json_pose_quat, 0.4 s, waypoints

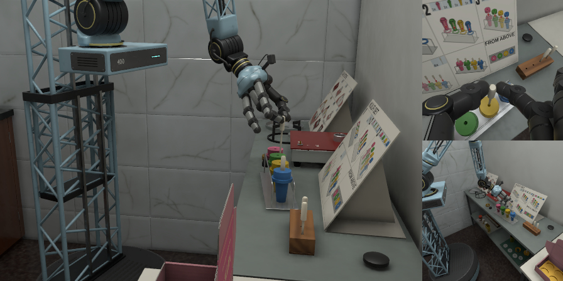R 710 -28 242, 74 -21 -64, -25 -97 4, 7, tips 0 -17 176, 30 101 174, 0 14 178, -30 95 176. Camera 1111 -1269 527, -43 86 -27, 89 45 0
{"arm": {"position": [0.710, -0.028, 0.242], "rotation": [0.070, 0.900, -0.105, 0.416], "gripper": 0.007, "thumb": [0.000, -0.017, 0.176], "index": [0.030, 0.101, 0.174], "middle": [0.000, 0.014, 0.178], "ring": [-0.030, 0.095, 0.176]}}

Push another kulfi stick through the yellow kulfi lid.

{"arm": {"position": [0.709, -0.027, 0.201], "rotation": [0.076, 0.893, -0.103, 0.431], "gripper": 0.000, "thumb": [0.000, -0.008, 0.173], "index": [0.030, 0.107, 0.170], "middle": [0.000, 0.001, 0.173]}}
